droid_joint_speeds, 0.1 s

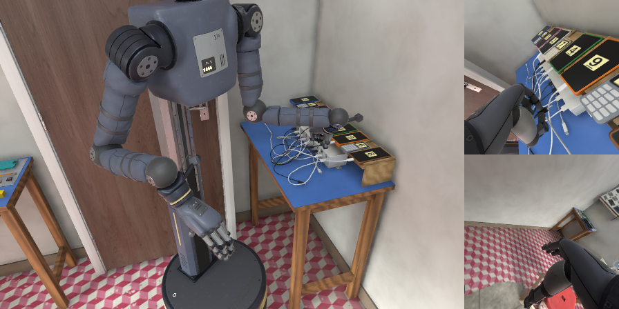R joints -28 13 17 131 28 -71 -14, 341 -300 219, 0 0 -100, 99 17 0, 96, tips 15 -12 123, 21 106 124, 4 106 125, -13 107 122, -28 104 102. L joints 2 1 19 92 -35 -114 114, 314 420 122, -4 2 -100, 80 -60 -4, 0, tips 18 -38 105, 19 -55 108, 7 -45 62, -10 -42 56, -22 -41 51. Torso joints 937. Base. Camera 752 -672 830, -55 64 -54, 78 62 -5

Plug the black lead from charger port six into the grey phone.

[0.02, 0.00, -0.01, -0.01, -0.01, -0.01, 0.01, 0.00, 0.000, 0.000, 0.000, 0.000, 0.000, 0.000, 0.000, 0.000, 0.000, 0.000, 0.000, 0.000, 0.000, 0.000, 0.000, 0.36, 0.04, 0.00, -0.60, -0.02, 0.19, 0.15, 1.00, 0.000, 0.000, 0.000, 0.000, 0.000, 0.000, 0.000, 0.000, 0.000, 0.000, 0.000, 0.000, 0.000, 0.000, 0.000, 0.000, 0.000, 0.000, 0.00]
